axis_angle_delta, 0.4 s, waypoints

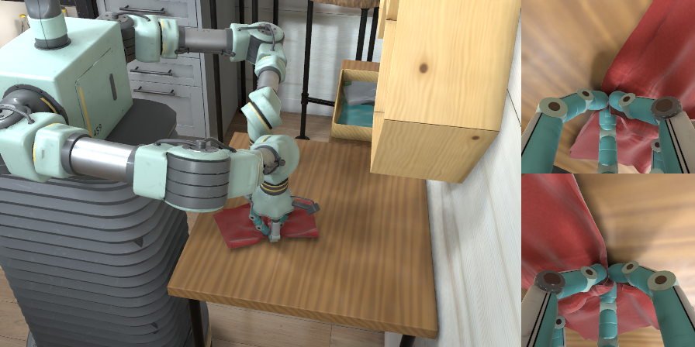R 471 -14 15, -4 9 -99, -63 -78 -5, 3, tips 0 -10 145, 8 4 144, -8 5 144. L 434 78 16, 4 -9 -100, 99 -13 5, 2, tips 0 10 144, 8 -4 143, -8 -5 143. Base. Camera 621 -846 846, -16 77 -62, 98 21 0

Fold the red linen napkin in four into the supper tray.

right position: 0.0 -0.1 1.9; rotation: 0.18 -0.92 -0.34 0.8; gripper: 0.0; thumb: 0.0 0.8 -0.4; index: -1.2 -0.5 -0.7; middle: 1.2 -0.7 -0.7
left position: 0.0 0.2 2.0; rotation: 0.24 -0.47 -0.85 1.4; gripper: 0.0; thumb: 0.0 -0.7 -0.4; index: -1.0 0.5 -0.6; middle: 1.1 0.7 -0.6
base: 0.0 0.0 0.0
